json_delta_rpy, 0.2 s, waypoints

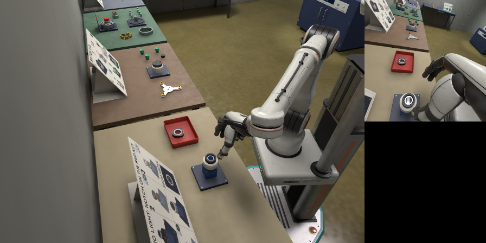R 406 184 180, 33 -3 -95, -11 -99 0, 90, tips 21 11 176, 33 122 178, 9 122 178, -14 57 94, -30 55 84. Base. Camera 553 853 904, 0 -74 -67, -100 2 -2

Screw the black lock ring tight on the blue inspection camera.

{"arm": {"position": {"x": -17.9, "y": -11.0, "z": 25.5}, "rotation": {"roll": -0.9, "pitch": -6.8, "yaw": 27.2}, "thumb": {"thumb_x": 0.0, "thumb_y": 0.1, "thumb_z": 0.0}, "index": {"index_x": -0.1, "index_y": -0.4, "index_z": 0.0}, "middle": {"middle_x": 0.0, "middle_y": 0.2, "middle_z": 0.0}, "ring": {"ring_x": -0.1, "ring_y": 0.1, "ring_z": 0.2}, "little": {"little_x": 0.4, "little_y": -0.1, "little_z": -0.1}}, "base": {"forward": -0.8, "left": -1.0, "turn_left": 0.0}}
